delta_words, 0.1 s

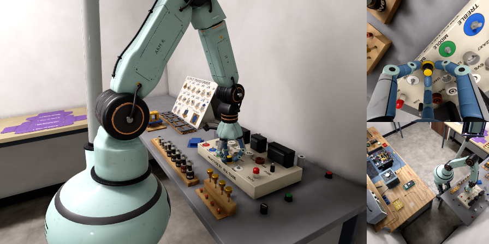R 154 419 753, 0 100 0, 79 0 62, 33, tips 0 -25 146, 21 12 146, -21 13 146. Base. Camera 493, -2 33 94, 100 5 0

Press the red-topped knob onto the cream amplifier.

R right 3 up 16 near 1 open 4t500499500i502501501m498501500 B500500500
